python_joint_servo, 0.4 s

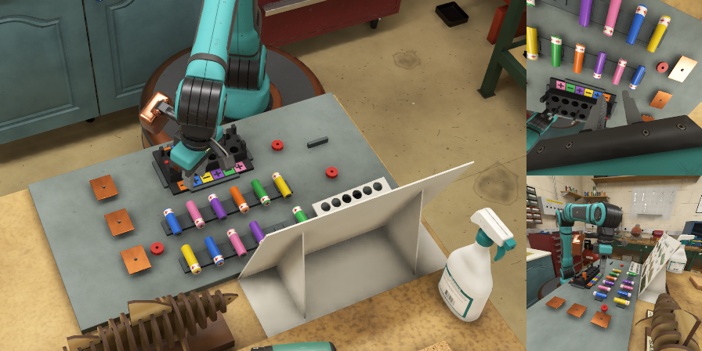R joints 21 14 80 -4 89 118, 734 -277 134, -7 -5 -100, 66 -75 -1, 29. Base. Camera 1774 -478 1411, -61 20 -77, 26 96 5
arm.servo_j([0.367, 0.240, 1.388, -0.075, 1.560, 2.053])
arm.gripper.move(0.029)
base.move(0.000, 0.000, 0.000)

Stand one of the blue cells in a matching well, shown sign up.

arm.servo_j([0.299, 0.452, 1.133, -0.099, 1.698, 2.500])
